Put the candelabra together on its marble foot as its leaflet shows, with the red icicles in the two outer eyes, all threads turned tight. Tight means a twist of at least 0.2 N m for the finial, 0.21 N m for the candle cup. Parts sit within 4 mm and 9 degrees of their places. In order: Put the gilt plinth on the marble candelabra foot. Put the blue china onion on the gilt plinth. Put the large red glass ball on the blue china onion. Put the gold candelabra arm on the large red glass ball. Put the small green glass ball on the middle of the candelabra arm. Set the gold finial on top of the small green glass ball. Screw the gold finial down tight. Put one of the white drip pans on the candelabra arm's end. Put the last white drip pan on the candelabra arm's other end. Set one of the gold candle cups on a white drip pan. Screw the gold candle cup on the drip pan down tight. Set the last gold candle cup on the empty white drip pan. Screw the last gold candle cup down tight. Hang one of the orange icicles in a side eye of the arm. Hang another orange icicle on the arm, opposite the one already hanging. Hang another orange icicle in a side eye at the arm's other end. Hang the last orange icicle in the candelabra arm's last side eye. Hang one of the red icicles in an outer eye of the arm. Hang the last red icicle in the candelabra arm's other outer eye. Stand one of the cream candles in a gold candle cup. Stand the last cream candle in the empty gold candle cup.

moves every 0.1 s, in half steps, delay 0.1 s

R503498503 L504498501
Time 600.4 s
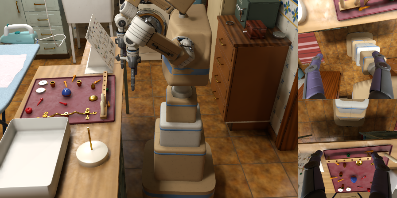C536 R461721654500600500494500400126t500426646i500574647e489628700 L478716589500600500506500600126t500575646i500426647e490628539

E490499
E466497
L501496503 E432494
E399492
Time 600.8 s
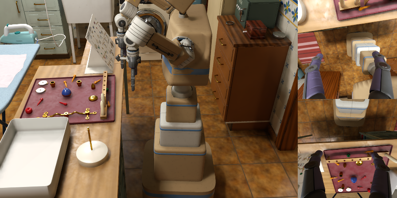C536 R461721654500600500494500400126t500426646i500574647e489628700 L478716589500600500506500600126t500575646i500426647e490628539

E376490
E370489
E382490
E410492
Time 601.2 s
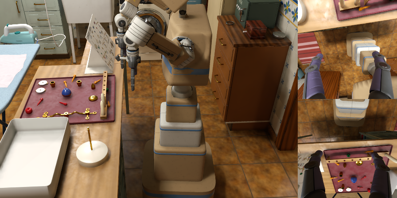C536 R461721654500600500494500400126t500426646i500574647e489628700 L478716589500600500506500600126t500575646i500426647e490628539

hold
hold
R503498501
hold
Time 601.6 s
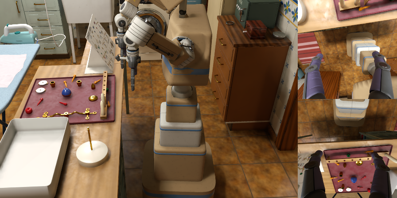C536 R461721654500600500494500400126t500426646i500574647e489628700 L478716589500600500506500600126t500575646i500426647e490628539

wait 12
B500500501
B501501506
B501503515
L503498501 B502504525
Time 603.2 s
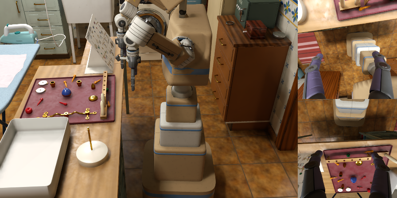C536 R461721653500600500495500400126t500426646i500574647e488628699 L479715589500600500506500600126t500575646i500426647e491628538

B503506534
B504508543
B504509552
B505510560
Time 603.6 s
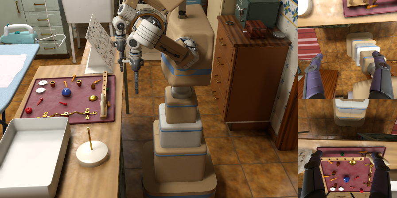C536 R459721643500600500504500400126t500426646i500574647e482628691 L483716581500600500496500600126t500575646i500426647e500628531

B506512567
B506513572
B506514577
B506514580
